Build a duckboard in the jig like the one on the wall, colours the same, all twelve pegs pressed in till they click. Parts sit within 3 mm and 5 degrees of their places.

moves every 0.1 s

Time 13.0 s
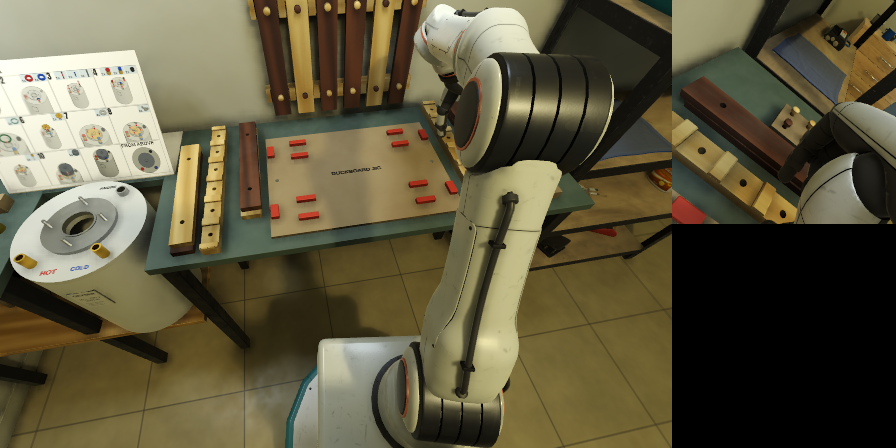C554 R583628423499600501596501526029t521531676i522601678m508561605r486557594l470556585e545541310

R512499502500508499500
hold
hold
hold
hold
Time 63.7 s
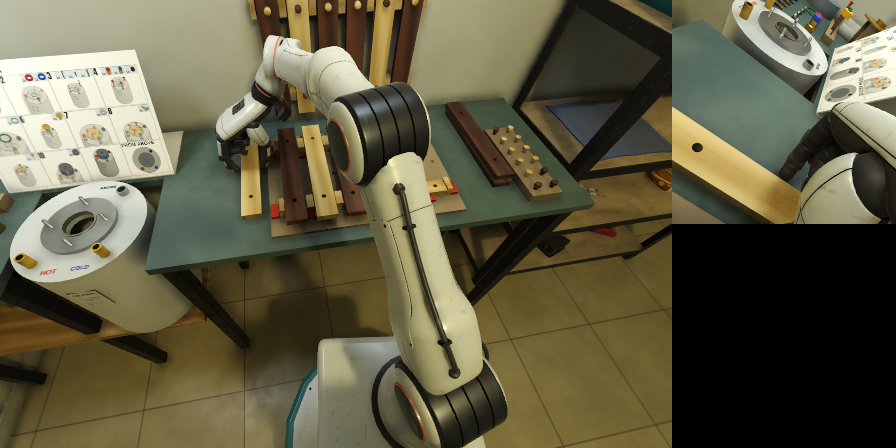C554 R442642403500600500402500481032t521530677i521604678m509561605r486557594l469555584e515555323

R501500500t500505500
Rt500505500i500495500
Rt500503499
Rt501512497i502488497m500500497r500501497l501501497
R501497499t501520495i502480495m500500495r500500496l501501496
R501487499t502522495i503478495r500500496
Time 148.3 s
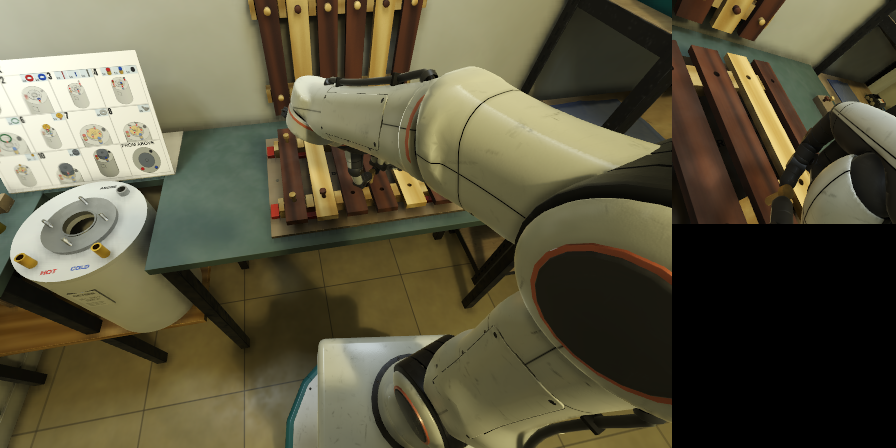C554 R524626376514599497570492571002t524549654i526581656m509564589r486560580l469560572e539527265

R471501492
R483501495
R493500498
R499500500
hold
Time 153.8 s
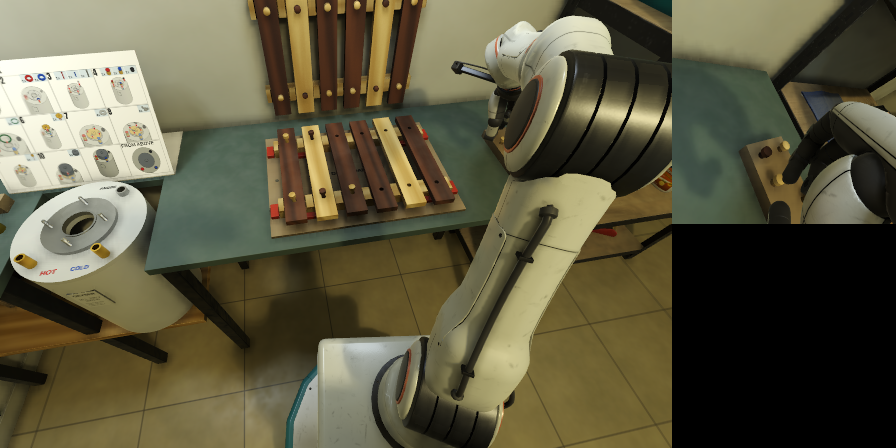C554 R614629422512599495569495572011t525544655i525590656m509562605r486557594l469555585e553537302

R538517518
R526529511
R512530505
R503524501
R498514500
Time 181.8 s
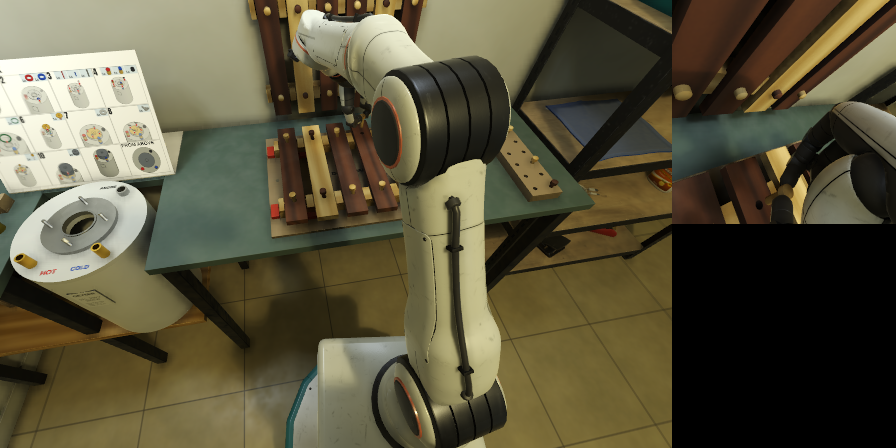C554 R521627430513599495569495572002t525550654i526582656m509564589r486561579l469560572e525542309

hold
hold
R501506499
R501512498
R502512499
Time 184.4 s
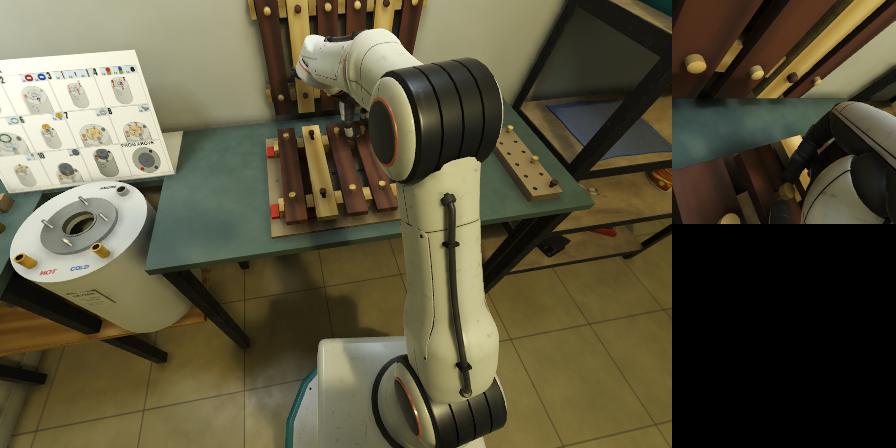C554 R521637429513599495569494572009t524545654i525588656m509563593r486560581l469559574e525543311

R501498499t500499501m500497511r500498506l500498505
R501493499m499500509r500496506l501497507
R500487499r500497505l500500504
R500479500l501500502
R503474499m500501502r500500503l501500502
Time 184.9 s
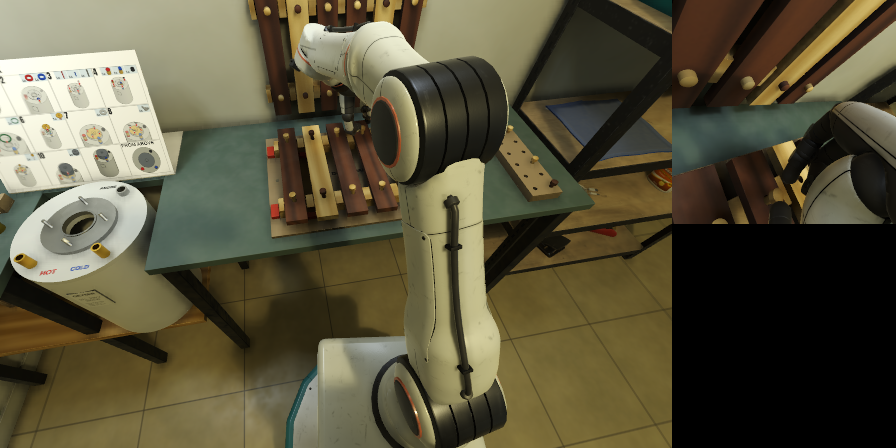C554 R521630429513599496569494572011t524544655i525590657m509562604r486555591l469557581e525542310

R516472494r500501502l501499503
R531477487r500501502
R544487483500500500500m500500501r500501502
R549497481
R551502480
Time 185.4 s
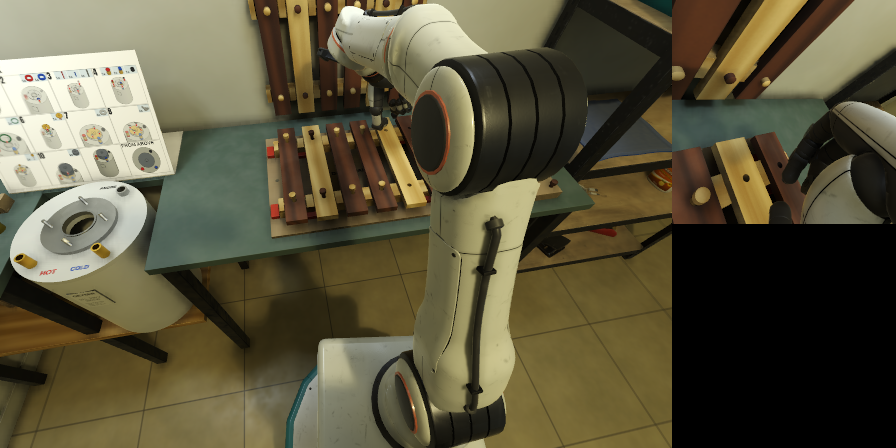C554 R541623422513599496569494572011t524544655i525590657m509562605r486557594l470556585e532536300

R551502479
R550502480
R551502480
R550502480
R550502480
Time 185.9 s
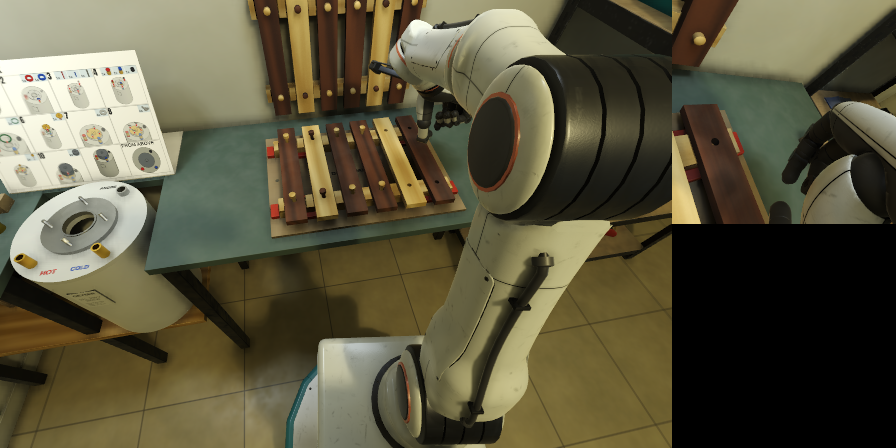C554 R565624413512599496569494572011t524544655i525590657m509562605r486557594l470556585e540531290

R550502479
R551502479
R550502480
R551502480
R549502481
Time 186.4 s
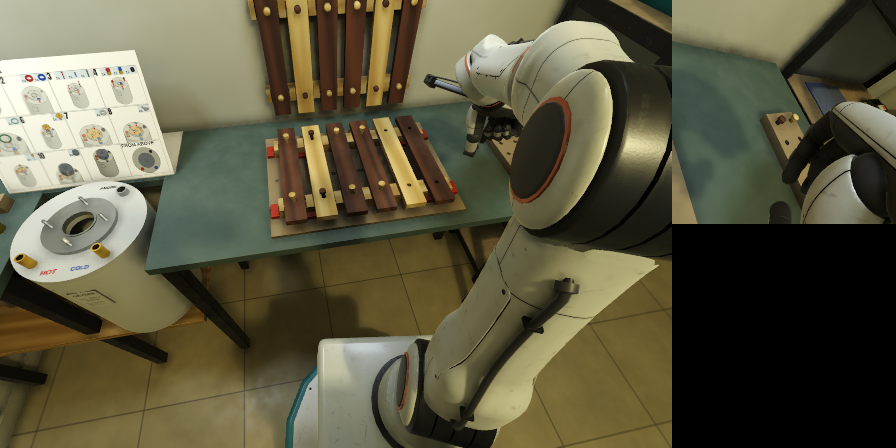C554 R595626402512599496569494572011t524544655i525590657m509562605r486557594l470556585e545529283

R549502480
R550502480
R549502480
R550502480
R550502480
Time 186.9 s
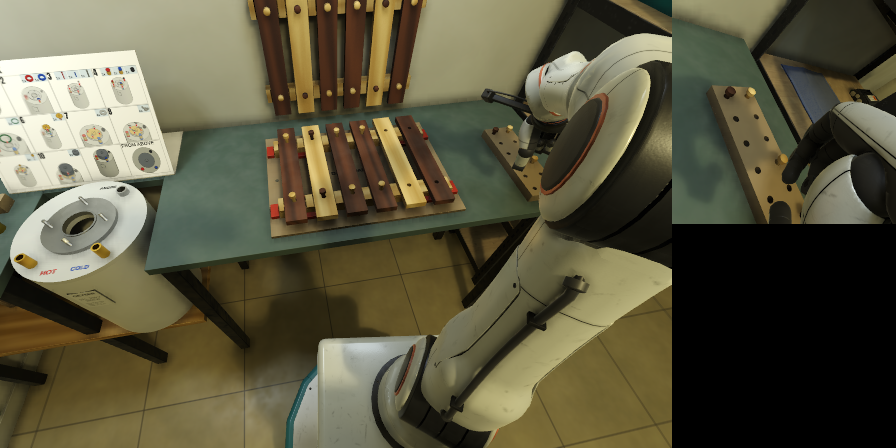C554 R623628391512599496569494572011t524544655i525590657m509562605r486557594l470556585e549529281

R549502481
R548504481
R536517485
R523528491
R511530496
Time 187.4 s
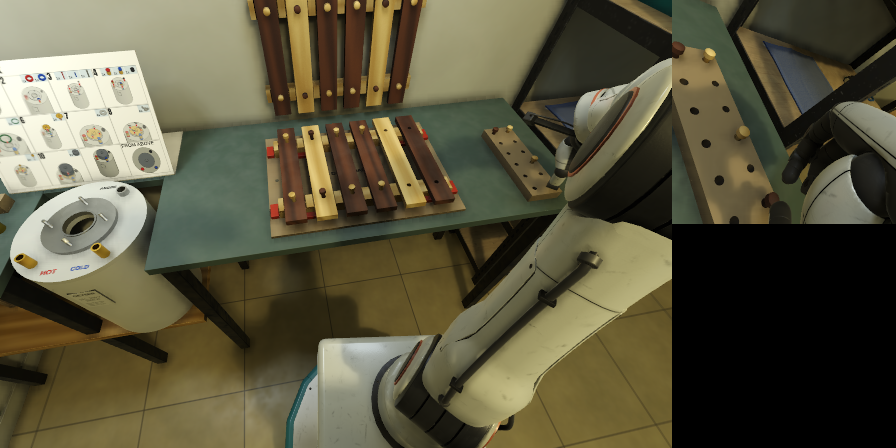C554 R643637384512599496569494572011t524544655i525590657m509562605r486557594l470556585e557531285

R503522499
R498512499
hold
hold
hold
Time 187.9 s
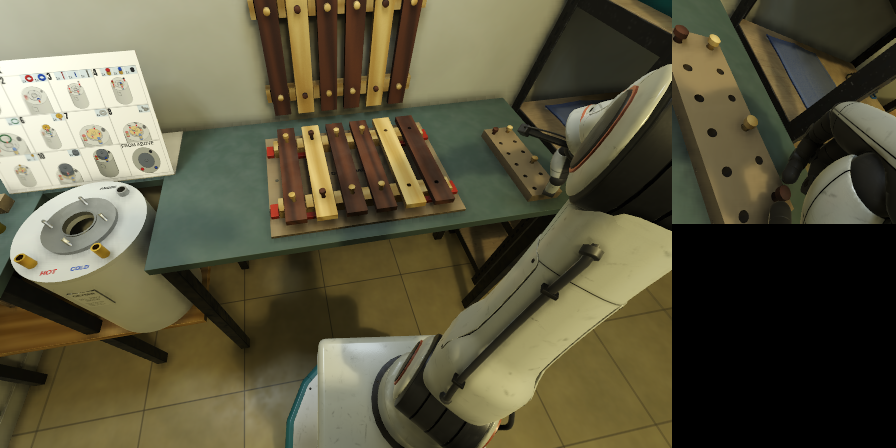C554 R643642384513599496569494572011t524544655i525590657m509562605r486557594l470556585e558532287

hold
hold
R499500500
R498500500
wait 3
Rt500505500i500495500
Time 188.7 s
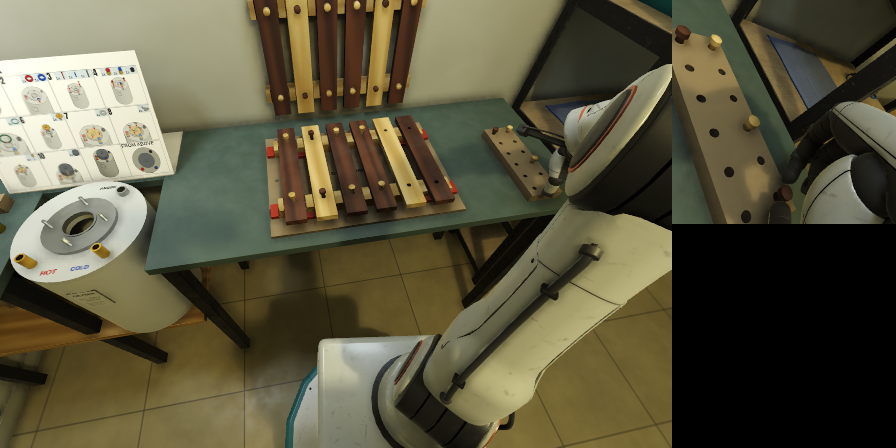C554 R642642384513599496569494572011t524544655i525590657m509562605r486557594l470556585e558532287

R500500499
Ri500495500
R500500499t500502500i500494500
Rt500502500i501494500
Rt500498500i500499499
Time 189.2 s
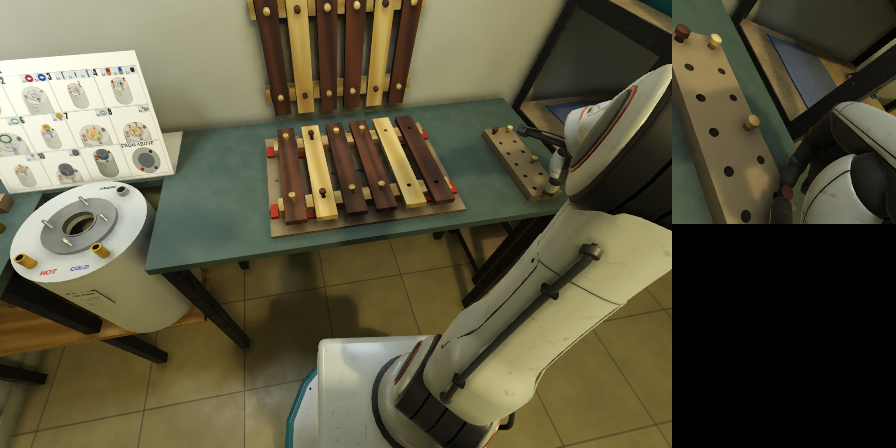C554 R643642384513599496569494572003t524549655i525583658m509562605r486557594l470556585e558532287

Rt501501498i501497497m500500499r500500499l500500499
R500499500t501505497i501494496m500500495r500500496l501500496
R500494500t501509496i501492496
R499487499i501494497m500500495r500500496l501501496
R499479499t501509497i501493497m500500496r500500496l501501496
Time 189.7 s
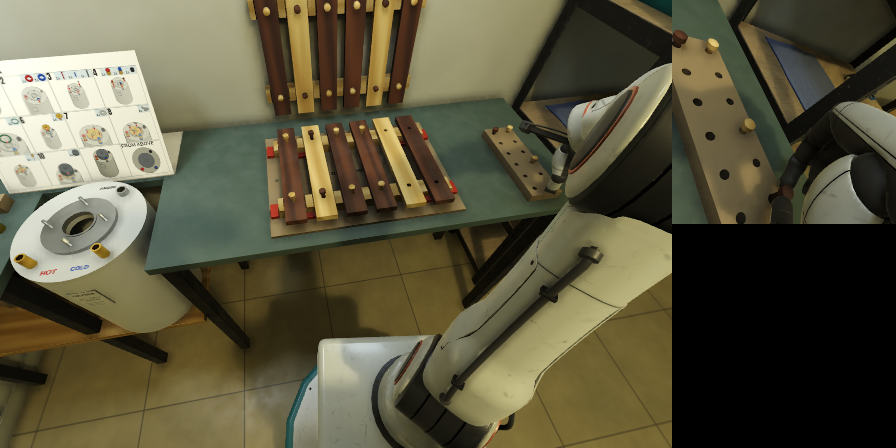C554 R642639384513599496569494572001t524549653i526581656m509562600r486557589l470556580e558532286

R499473500m500500496r500500496
R496469500m500500496r500501496l500501497
R489469499m500500496r500501496l500501497
R473478498m500500496r500501496l500501497
R457490497m500500496r499501496l500501497
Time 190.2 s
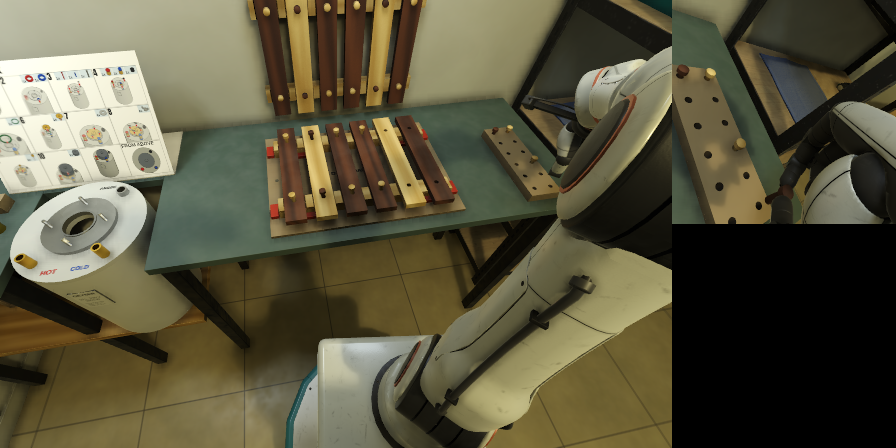C554 R637626384514599496569493572001t524550654i526582656m509562594r487557583l470558575e552529280

R449498497m500501496l500501497
R447500497r499502498
R447501496
R448502496
R448501497m500501499r500502499
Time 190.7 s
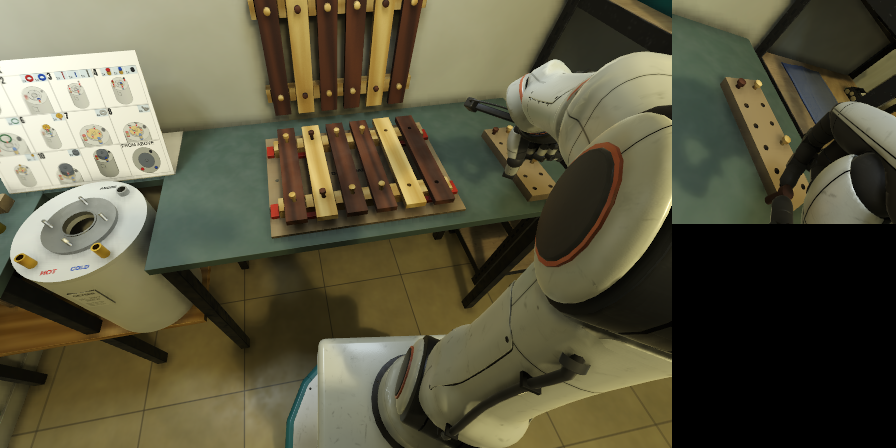C554 R610625382514599497569492572001t524550654i526582656m509563590r486559580l469559572e542527268

R447501497
R448501497
R448502497
R448502497
R449502497
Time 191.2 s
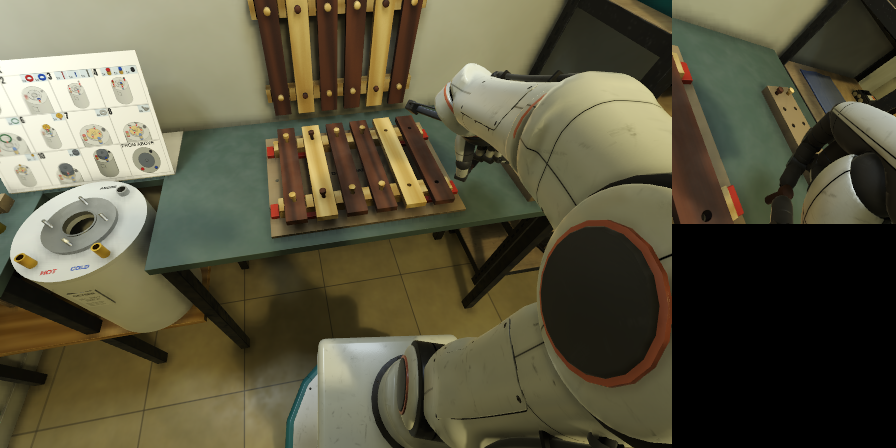C554 R579626380514599497569492572002t524550654i526582656m509564589r486560579l469559572e540527260

R448502497
R449501497
R451501497
R455502498
R465502498
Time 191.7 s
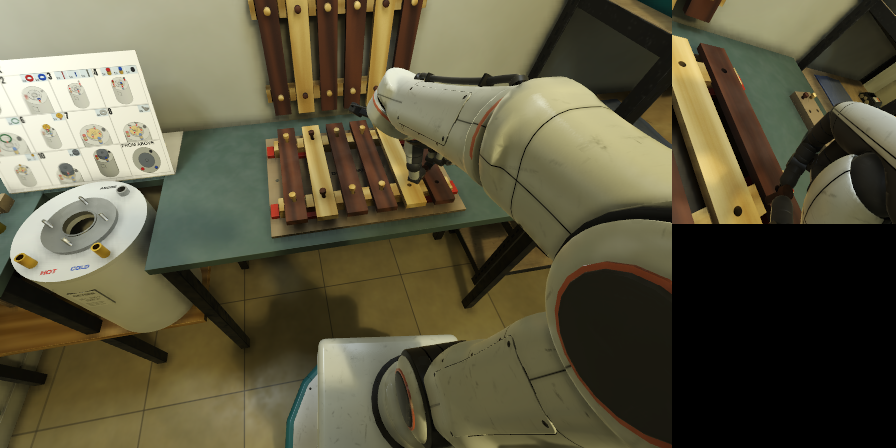C554 R553626379514599497569493572002t524550654i526582656m509564589r486560579l469559572e541527259

R475501499
R488501499
hold
hold
hold
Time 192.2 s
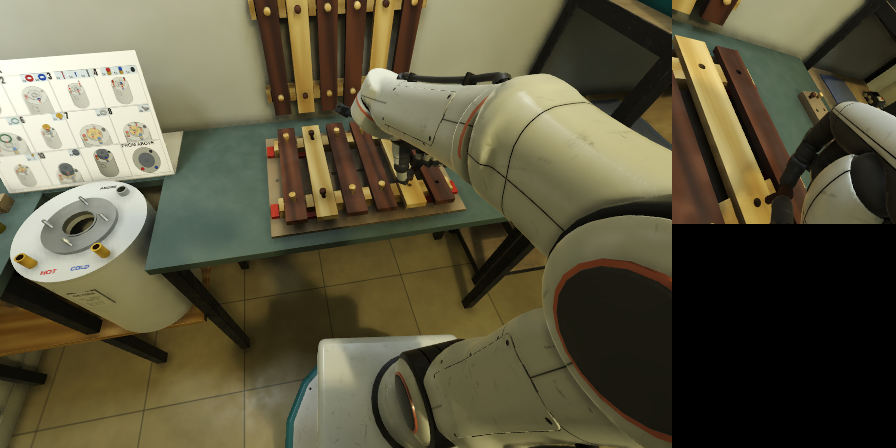C554 R548627378513599496569494572002t524550654i526582656m509564589r486560579l469559572e541527260

hold
R500499500
R501499500
hold
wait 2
R500506501
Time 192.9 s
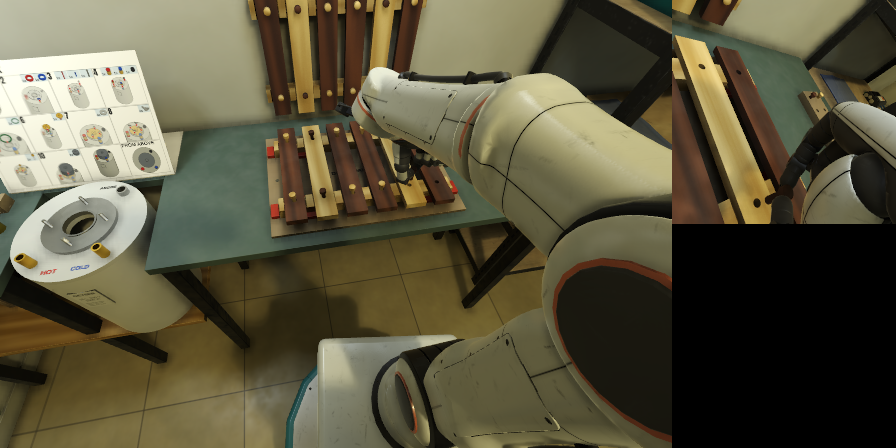C554 R548626378513599496569494572002t524550654i526582656m509564589r486560579l469559572e541527260

R499513502
R500513501
R502508500
R503505500
R502505500
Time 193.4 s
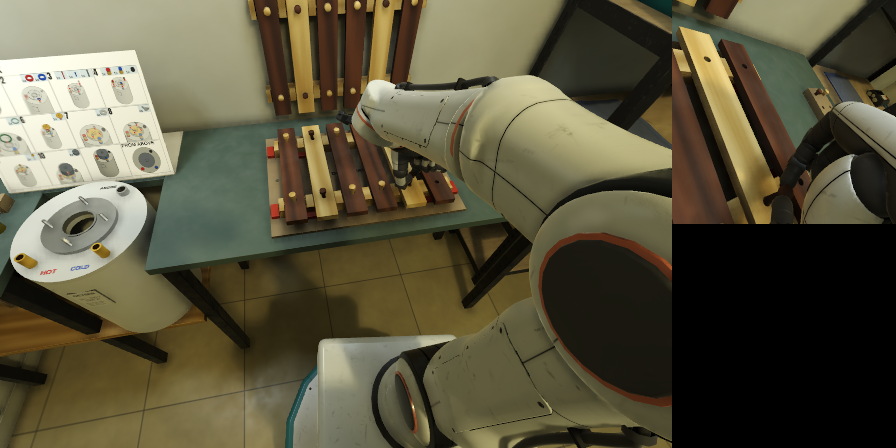C554 R548632379513599496569494572002t524550654i526582656m509564589r486560579l469559572e540527263

R500506499
R499507499
R500508500
R500508500
R500506499
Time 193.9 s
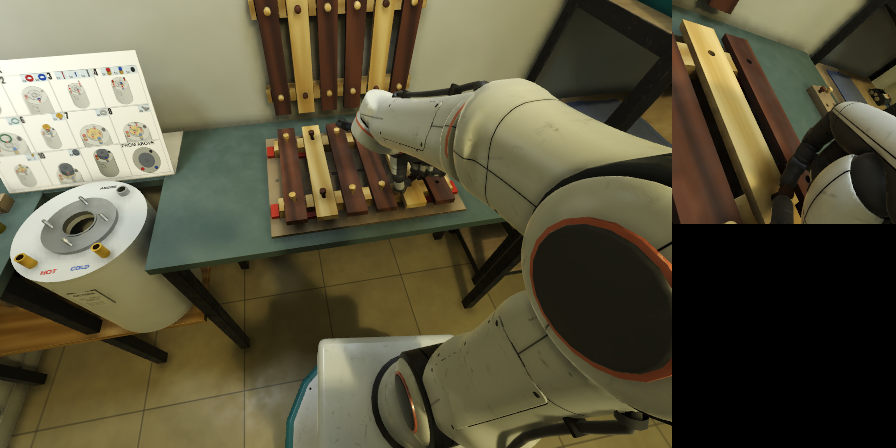C554 R548635379513599496569494572002t524550653i526582656m509564589r486560579l469559572e540527265

hold
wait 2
Rt501504499i501496499
Rt500500499i500499500
Rt500499500i500501500
Rt500498500i500502500
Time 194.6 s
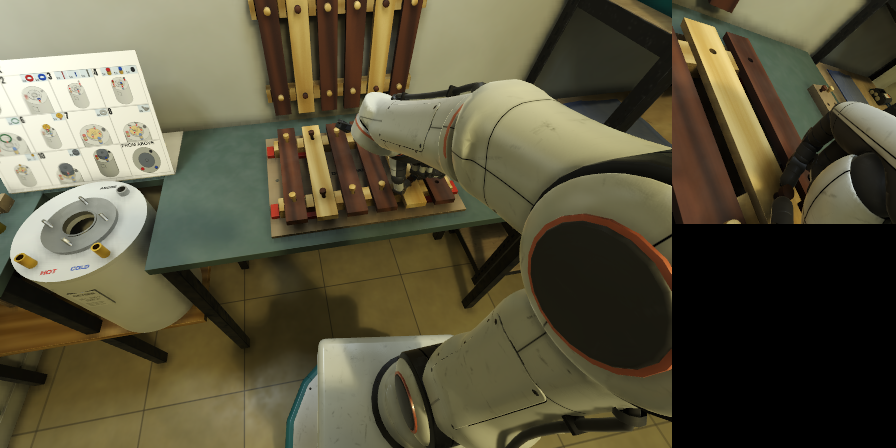C554 R548636379513599496569494572004t524549653i526583656m509564589r486560579l469559572e540527265

Rt500498500
Rt500497500i499503500
Rt500495501i499506500m500498506r500500504l500498504
Rt500497501m500499508r500498505
Rm500499508r500497510l501498508
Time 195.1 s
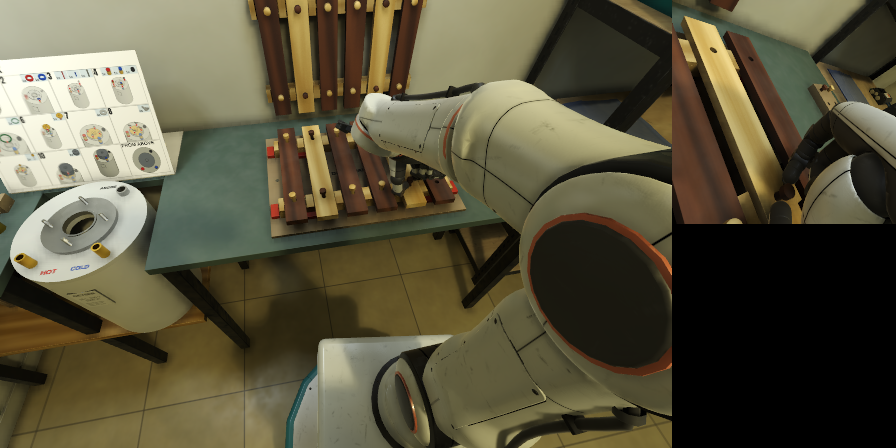C554 R548636379513599496569494572011t524544654i525590656m509562595r486559584l469557576e540527265

Rm500500509l501499506
R501496500m500500508r500500505
R501491500m500500503r500500503l500500502
R501484500i500499500m500500503r500500503l500500502
R500476499l500500502
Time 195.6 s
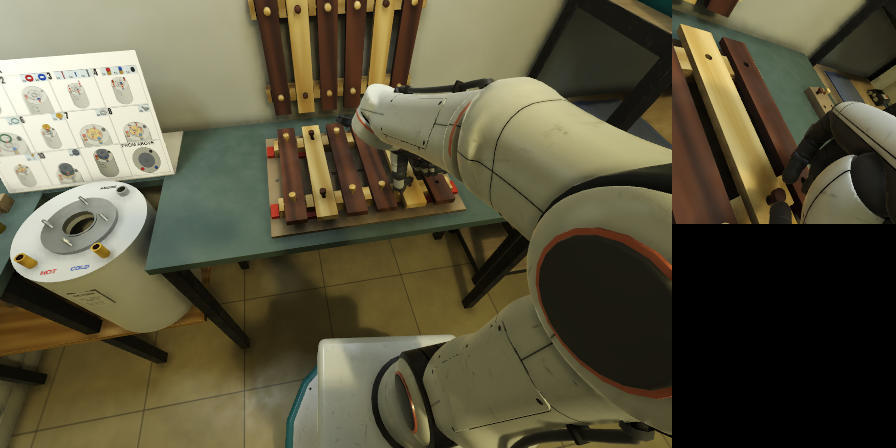C554 R548633379513599496569494572011t524544654i525590656m509562603r486558592l469556582e540527263

R507473505r500500502l501500502
R519475515
R531484524l501499501
R539495529
R542503532
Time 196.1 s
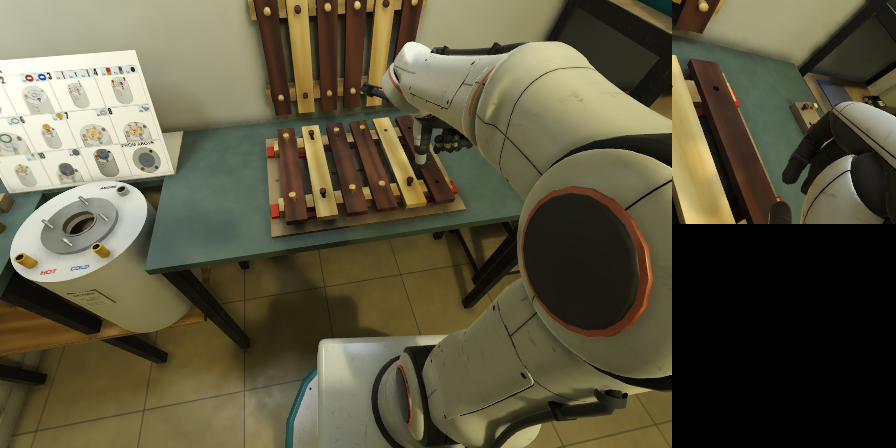C554 R562623390512599495569495572011t524544654i525590657m509562605r486557594l470555584e540527267

R543505533
R543504533
R543504532
R542504532
R543504533
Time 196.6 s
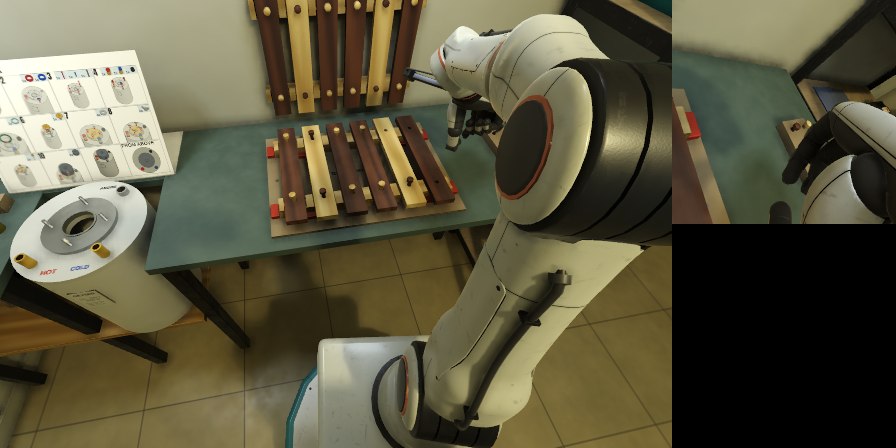C554 R585625408512599494569496572011t524544654i525590657m509562605r486557594l470555584e543530285

R543504533
R542504532
R542504533
R541504532
R542504532
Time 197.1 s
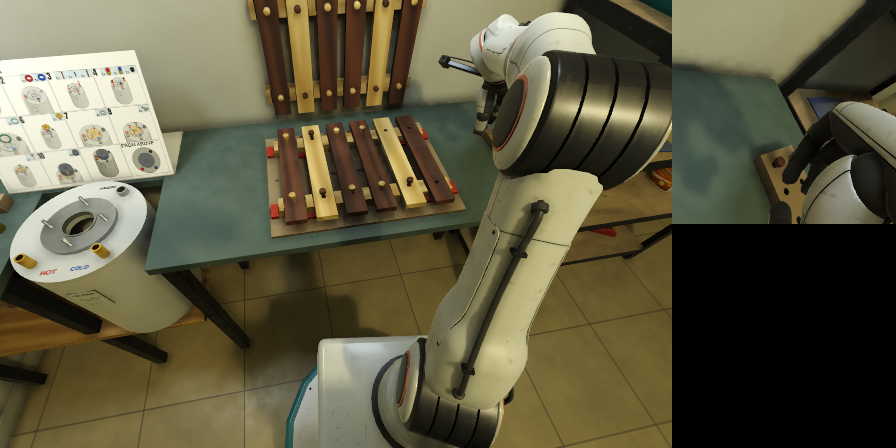C554 R608628426512599494569496572011t524544654i525590657m509562605r486557594l470555584e552538304

R542504532
R536512527
R525525519
R514531510
R505527504
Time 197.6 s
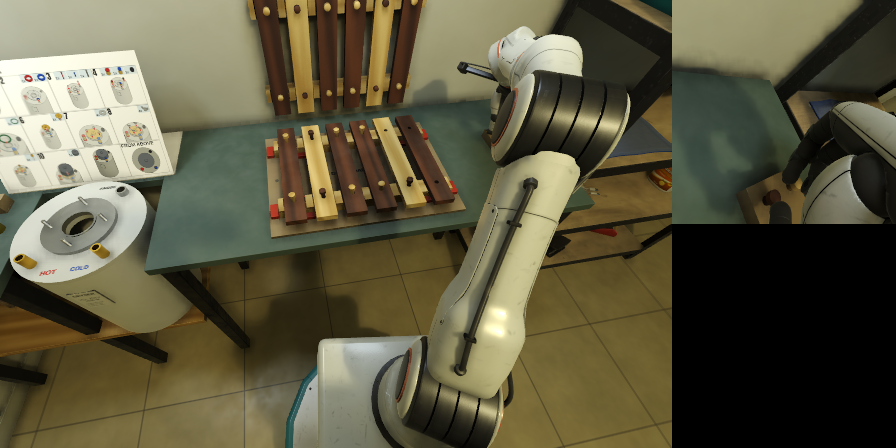C554 R622639437512599495569495572011t524544654i525590657m509562605r486557594l470555584e560549318

R499517500
R498507500
hold
hold
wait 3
R499499498
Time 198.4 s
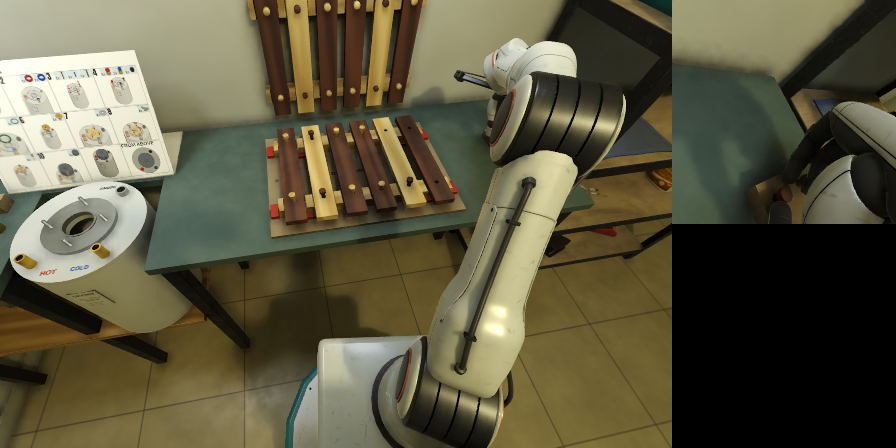C554 R622642437513599496569494572011t524544654i525590657m509562605r486557594l470555584e561550319

hold
hold
hold
Rt500505500i500495500
R499499499
Ri500495500
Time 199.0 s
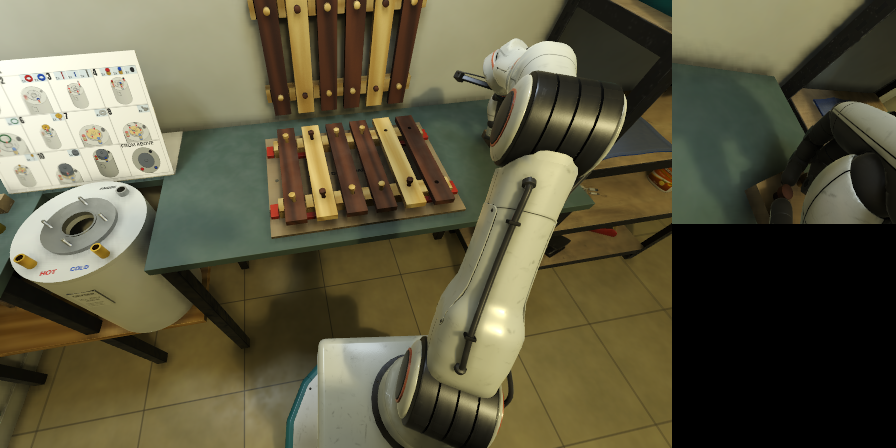C554 R621642437513599496569494572005t524548654i525586657m509562605r486557594l470555584e560550319

Rt501502500i501495500
Rt500502500i500495500
Rt500498500i500499499
Rt500501499i500497498m500500499r500500499l500500499
Rt501505497i501494496m500500495r500500496l500500496
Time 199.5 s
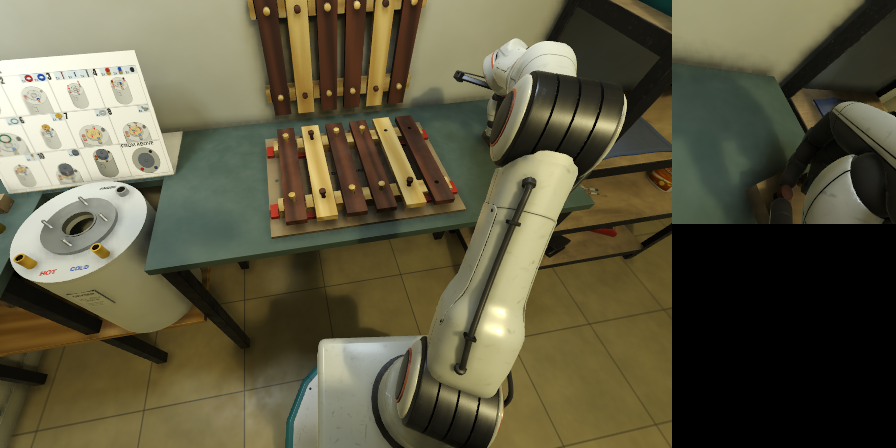C554 R621642437513599496569494572003t524548654i526582656m509562604r486557593l470555584e560550319

R500494499t501509496i501493496l501501496
R500487499t501508497i501494497m500500495r500500496l501501496
R500478499t501509497i501493497m500500496r500500496l501501496
R499473499m500500496r500500496
R495469499t501508497m500500496r500501496l500501497
